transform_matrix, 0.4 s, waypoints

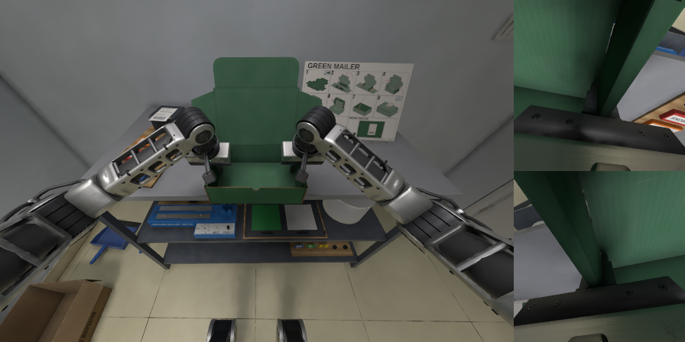R 503 -122 69, 34 -1 -94, 1 100 -1, 9. L 502 124 67, 34 -1 -94, 2 100 0, 9. Base. Head 0 46. Camera 121 0 452, 70 0 -72, 0 -100 0
right matrix: -0.941 0.008 0.339 0.503 0.005 1.000 -0.008 -0.122 -0.339 -0.006 -0.941 0.069; gripper: 0.009
left matrix: -0.941 0.018 0.338 0.502 0.017 1.000 -0.007 0.124 -0.338 -0.001 -0.941 0.067; gripper: 0.009
base: 0.000 0.000 0.000
head: -0.001 0.799

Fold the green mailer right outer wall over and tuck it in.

right matrix: -0.941 -0.003 0.340 0.504 -0.002 1.000 0.002 -0.121 -0.340 0.001 -0.941 0.069; gripper: 0.005
left matrix: -0.940 0.019 0.340 0.502 0.019 1.000 -0.005 0.124 -0.340 0.001 -0.940 0.067; gripper: 0.005
base: 0.012 0.000 0.001
head: 0.002 0.797
